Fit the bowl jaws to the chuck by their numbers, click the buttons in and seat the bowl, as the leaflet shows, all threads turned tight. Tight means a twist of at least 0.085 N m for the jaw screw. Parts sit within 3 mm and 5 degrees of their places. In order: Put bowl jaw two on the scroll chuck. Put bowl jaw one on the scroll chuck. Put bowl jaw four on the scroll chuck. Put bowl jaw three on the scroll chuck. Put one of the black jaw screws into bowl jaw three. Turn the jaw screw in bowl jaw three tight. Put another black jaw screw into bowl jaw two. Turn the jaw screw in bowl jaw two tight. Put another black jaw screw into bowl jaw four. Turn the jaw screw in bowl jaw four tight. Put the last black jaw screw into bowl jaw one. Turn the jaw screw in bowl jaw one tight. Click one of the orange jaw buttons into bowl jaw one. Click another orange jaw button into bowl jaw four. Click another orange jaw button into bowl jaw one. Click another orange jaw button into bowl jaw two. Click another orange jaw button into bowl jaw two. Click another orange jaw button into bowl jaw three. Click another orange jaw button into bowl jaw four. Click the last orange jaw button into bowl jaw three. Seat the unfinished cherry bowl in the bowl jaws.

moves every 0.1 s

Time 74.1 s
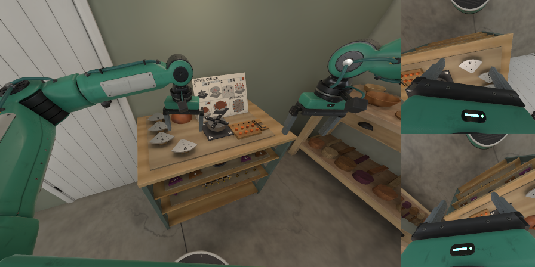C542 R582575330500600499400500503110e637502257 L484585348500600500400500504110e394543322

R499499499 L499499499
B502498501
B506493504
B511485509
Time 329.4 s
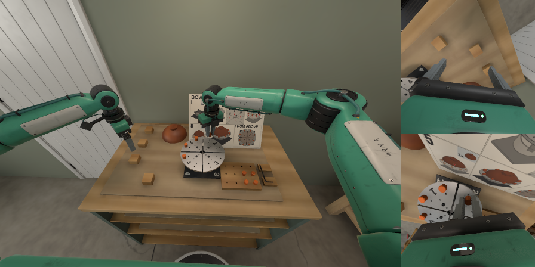C542 R510618376500600500589500546016e587549325 L418608353500600500431500572104e352560286

hold
hold
R501506499
R502512498
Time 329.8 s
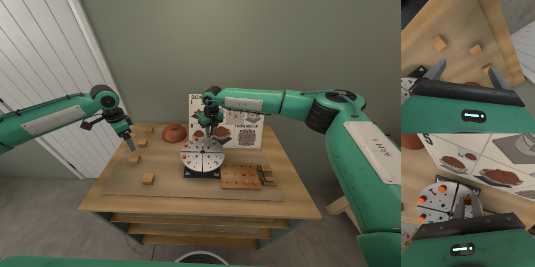C542 R510620376500600500589500546016e587550325 L418608353500600500431500572104e352560286

R502513498
R501510498
R501509498
R501509499
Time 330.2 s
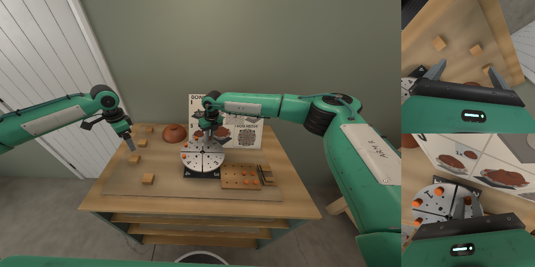C542 R510624376500600500589500546016e587552325 L418608353500600500431500572104e352560286

R501511499
R501514499
R501514499
hold
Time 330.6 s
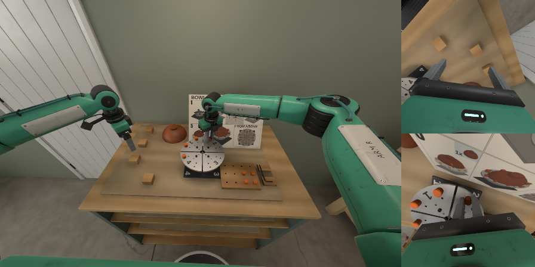C542 R510626376500600501589499546017e586553326 L418608353500600500431500572104e352560287

hold
R501505499
R501500499
R501499499
hold
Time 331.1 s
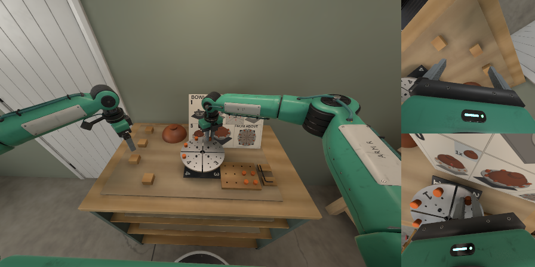C542 R510626376500600500589500546016e587553325 L418608353500600500431500572104e352560286

hold
hold
R501499499500500500512
hold
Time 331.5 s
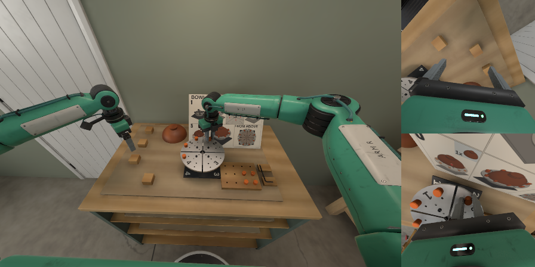C542 R510626376500600500589500546028e587553325 L418608353500600500431500572104e352560286

hold
hold
R501497498
R502488498
R505480494
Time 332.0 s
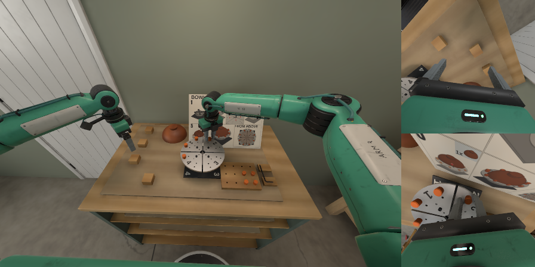C542 R510624375501600500589500546028e587552325 L418608353500600500431500572104e352560286

R519482479e524486491
R535491464
R545496456
R546499453
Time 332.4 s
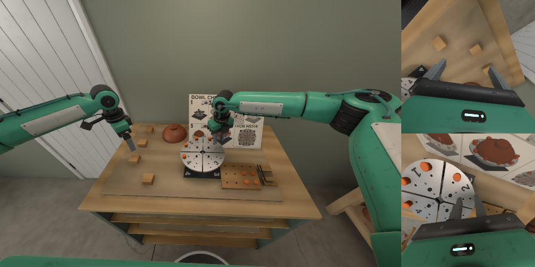C542 R522619363500600501589500546028e603547319 L418608353500600500431500572104e352560286

R546500452
R545501453
R544504455
R541510458e538502468
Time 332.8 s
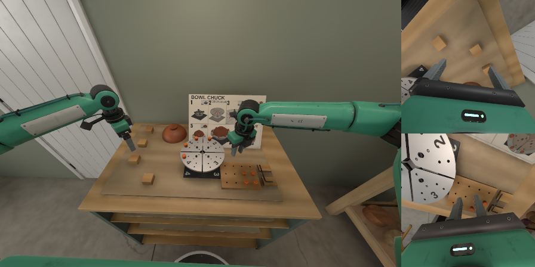C542 R541620344500600500589500546028e624547305 L418608353500600500431500572104e351560286

R529522470e526508478
R516532483
R507533492
R502526497
